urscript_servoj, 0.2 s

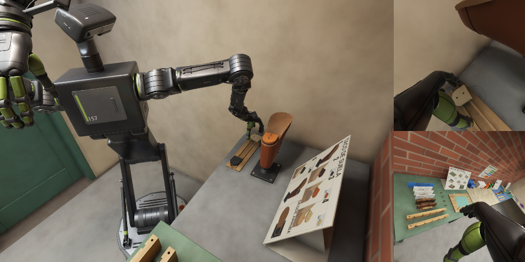R joints 134 9 -81 79 -85 101 -109, 425 35 607, 0 0 -100, 100 0 0, 96, tips 15 -12 123, 21 106 124, 4 106 125, -13 107 122, -28 104 102. L joints 130 74 107 103 -26 -38 -107, -71 672 68, 16 5 -99, 48 -88 3, 83, tips 15 2 125, 23 -95 125, 6 -96 125, -10 -40 66, -21 -39 59. Torso joints 469. Base. Camera 831 333 781, -82 2 -58, 9 99 -10
servoj([2.3408, 0.1550, -1.4178, 1.3772, -1.4798, 1.7618, -1.9013]) # right
rq_move(0) # right
set_thumb([0.015, -0.012, 0.123]) # right
set_index([0.021, 0.106, 0.124]) # right
set_middle([0.004, 0.106, 0.125]) # right
set_ring([-0.013, 0.107, 0.122]) # right
set_little([-0.028, 0.104, 0.102]) # right
servoj([2.2734, 1.2956, 1.8591, 1.7911, -0.4520, -0.6640, -1.8651]) # left
rq_move(35) # left
set_thumb([0.015, 0.002, 0.125]) # left
set_index([0.023, -0.095, 0.125]) # left
set_middle([0.006, -0.096, 0.125]) # left
set_ring([-0.010, -0.040, 0.066]) # left
set_little([-0.021, -0.039, 0.059]) # left
set_torso([0.469])
set_base([0.000, 0.000, 0.0000])

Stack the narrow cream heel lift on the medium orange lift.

servoj([2.2163, 1.3784, 1.8276, 1.6736, -0.6702, -0.8474, -2.0138]) # left
rq_move(36) # left
set_base([0.000, 0.000, -0.0002])
